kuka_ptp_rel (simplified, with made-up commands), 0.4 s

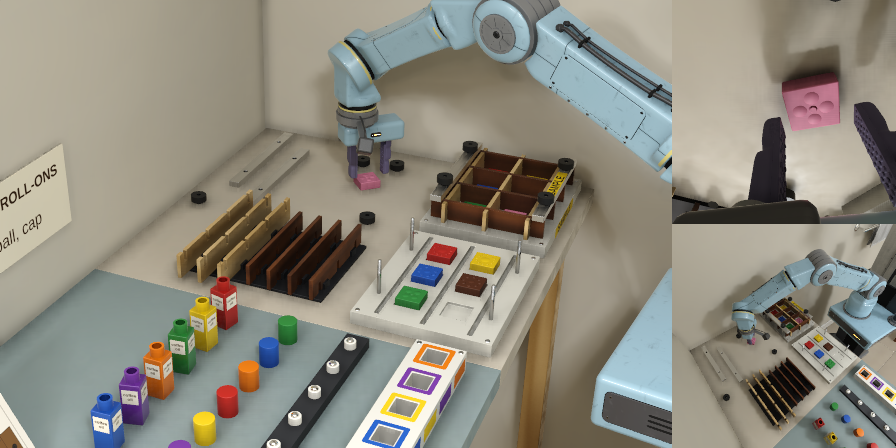R joints 5 59 -9 63 -10 69 6, 715 -103 34, 0 0 -100, -63 -77 0, 45. Torso joints 455. Camera -123 1366 855, 45 -75 -48, -86 -52 1

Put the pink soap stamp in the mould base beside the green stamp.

PTP_REL {A1 0.43, A2 1.32, A3 0.16, A4 -0.34, A5 0.46, A6 -1.23, A7 0.07}
